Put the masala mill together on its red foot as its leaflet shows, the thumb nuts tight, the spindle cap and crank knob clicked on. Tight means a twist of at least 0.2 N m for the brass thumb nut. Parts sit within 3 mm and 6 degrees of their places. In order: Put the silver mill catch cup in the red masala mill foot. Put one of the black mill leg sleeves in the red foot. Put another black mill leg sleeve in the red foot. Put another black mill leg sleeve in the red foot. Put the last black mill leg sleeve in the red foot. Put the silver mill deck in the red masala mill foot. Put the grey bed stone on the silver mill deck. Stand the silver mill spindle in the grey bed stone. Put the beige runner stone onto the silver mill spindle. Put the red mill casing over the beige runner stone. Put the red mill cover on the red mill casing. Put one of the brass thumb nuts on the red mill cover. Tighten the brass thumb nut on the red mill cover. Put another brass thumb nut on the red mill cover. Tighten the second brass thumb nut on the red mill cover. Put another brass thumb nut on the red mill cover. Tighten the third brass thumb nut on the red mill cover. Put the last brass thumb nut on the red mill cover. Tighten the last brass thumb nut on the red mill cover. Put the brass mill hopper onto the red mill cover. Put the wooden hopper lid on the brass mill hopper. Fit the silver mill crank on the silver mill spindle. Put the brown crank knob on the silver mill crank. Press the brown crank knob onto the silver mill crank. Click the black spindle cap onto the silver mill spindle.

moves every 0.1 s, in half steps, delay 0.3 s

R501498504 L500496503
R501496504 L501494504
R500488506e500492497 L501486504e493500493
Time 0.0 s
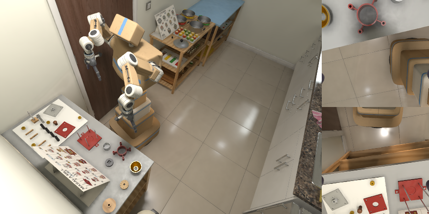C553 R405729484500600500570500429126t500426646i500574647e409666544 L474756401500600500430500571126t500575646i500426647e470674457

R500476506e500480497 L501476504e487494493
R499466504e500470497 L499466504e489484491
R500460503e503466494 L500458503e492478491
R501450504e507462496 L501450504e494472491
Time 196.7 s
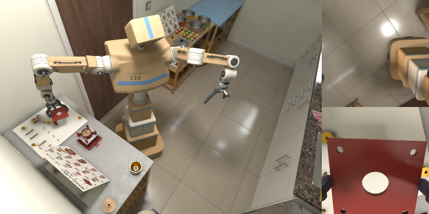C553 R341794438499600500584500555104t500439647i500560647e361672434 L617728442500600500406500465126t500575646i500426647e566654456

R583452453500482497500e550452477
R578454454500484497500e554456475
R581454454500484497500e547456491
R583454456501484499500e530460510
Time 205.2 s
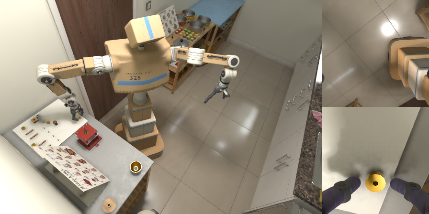C553 R367822450500600500534500594037t500473646i500527647e354696440 L617728442500600500406500465126t500575646i500426647e566654456

R500498503
Rt500504500i500495500
hold
Rt500504500i500495500
Rt500504500i500495500
Rt500504500i500495500
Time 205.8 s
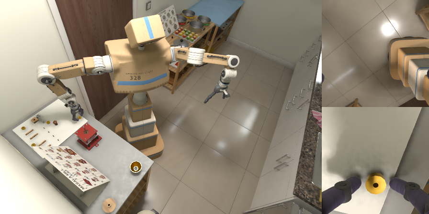C553 R367822450500600500534500594033t500475646i500525647e354697440 L617728442500600500406500465126t500575646i500426647e566654456

Rt500504500i500495500
Rt500504500i500499500
Rt500503499i500494498
Rt500507497i500487495
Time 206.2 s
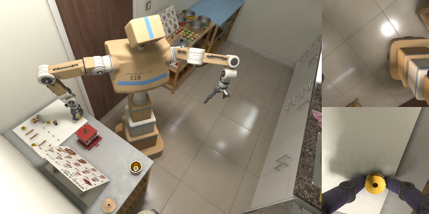C553 R367822450500600500534500594023t500480646i500519647e354697440 L617728442500600500406500465126t500575646i500426647e566654456

Rt500511495i500481492
hold
Rt500511496
hold
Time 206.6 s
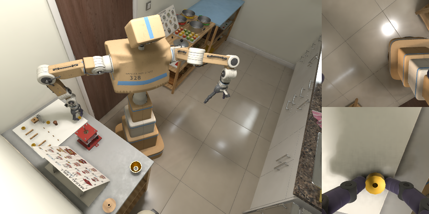C553 R367822450500600500534500594020t500481646i500518646e354697440 L617728442500600500406500465126t500575646i500426647e566654456

hold
R504476496500490500500
R507454485500480500500
R515444461500472500500
R521440441499462499500
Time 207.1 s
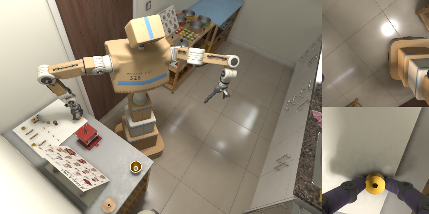C553 R367821450500600500533500594019t500482645i500517646e354697440 L617728442500600500406500465126t500575646i500426647e566654456

R524436430500454500500
R525438425500452500500
R525436423500448500500e521446482
R525438425500448500500
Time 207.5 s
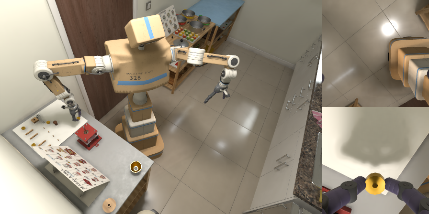C553 R370809439500600500509500600019t500482645i500517646e356686437 L617728442500600500406500465126t500575646i500426647e566654456

R525438425500448500500
R525440425500450500500
R524444427500454500500
R524446427500458500500
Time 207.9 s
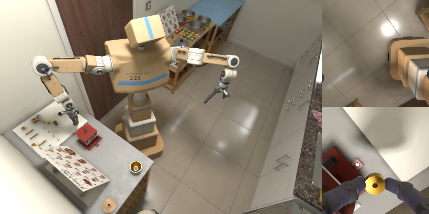C553 R376796422500600500470500595019t500482645i500517646e360674434 L617728442500600500406500465126t500575646i500426647e566654456

R521458441501468499500
R516472459501480499500
R509486477499490499500
hold
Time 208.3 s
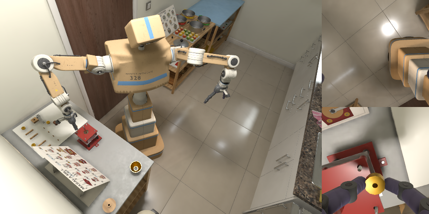C553 R381785406500600500440500580019t500482645i500517646e365667431 L617728442500600500406500465126t500575646i500426647e566654456

R500500503
hold
hold
hold
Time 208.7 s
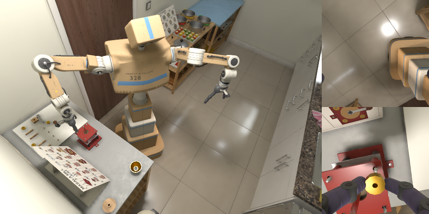C553 R382783401501600500435500576019t500482645i500517646e366667429 L617728442500600500406500465126t500575646i500426647e566654456

R501498504
R501502504
R500504503
R500506503
R501506504
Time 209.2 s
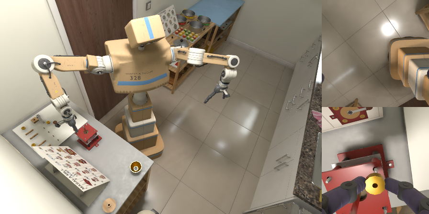C553 R382783401501600500435500576019t500482645i500517646e366667429 L617728442500600500406500465126t500575646i500426647e566654456

R501506504
R500506503
R500508503
R501508504
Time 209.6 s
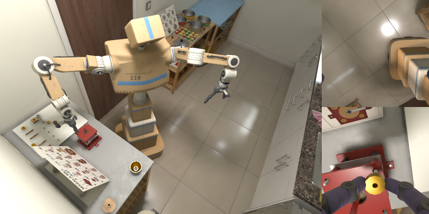C553 R382785401501600500435500576019t500482645i500517646e365669429 L617728442500600500406500465126t500575646i500426647e566654456

R501508504
R500506503
R500506503e504506490
R501506504e504508490
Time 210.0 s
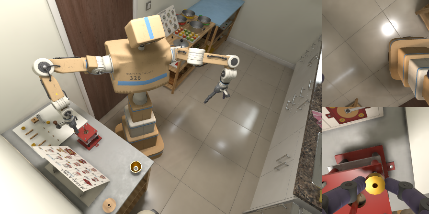C553 R382788401501600500435500576019t500482645i500517646e365671428 L617728442500600500406500465126t500575646i500426647e566654456

R503506503
R500506503
R500506503
R501504501
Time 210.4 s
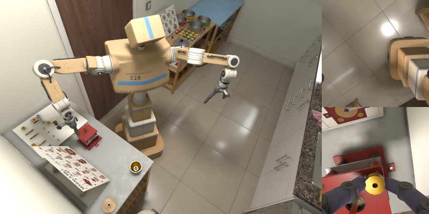C553 R382790401501600500435500576019t500482645i500517646e365673427 L617728442500600500406500465126t500575646i500426647e566654456

hold
hold
R500496503
hold
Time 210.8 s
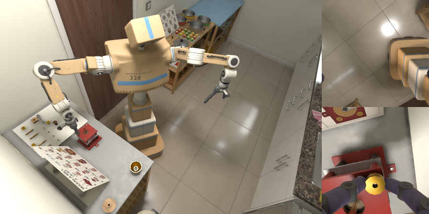C553 R382792401501600500435500576019t500482645i500517646e364675426 L617728442500600500406500465126t500575646i500426647e566654456

hold
R500496503499520501500t500511496i500484494
R500496503499542501500
R500496503500570500500
R500496503500596500500
R500496503500608500500
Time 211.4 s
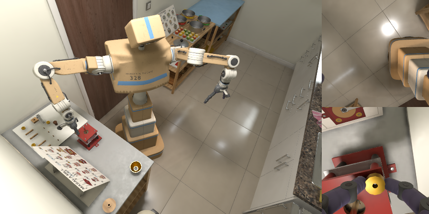C553 R382792401500600500440500580019t500482645i500517646e364675427 L617728442500600500406500465126t500575646i500426647e566654456

R500496503500606500500
R500496503500608500500
R500496503500610500500e494514506
R500496503500610500500
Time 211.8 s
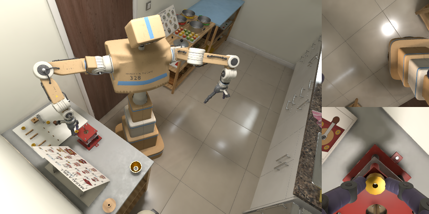C553 R382792401500600500501500600019t500482645i500518646e362678429 L617728442500600500406500465126t500575646i500426647e566654456

R500496503500606500500
R500496503500606500500
R500496503500610500500
R501496504500608500500
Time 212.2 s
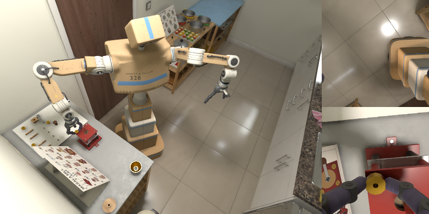C553 R382792401500600500574500567019t500482645i500518646e360681431 L617728442500600500406500465126t500575646i500426647e566654456

R501496504500610500500
R501494504500606500500
R501494504500608500500
R501496504500610500500
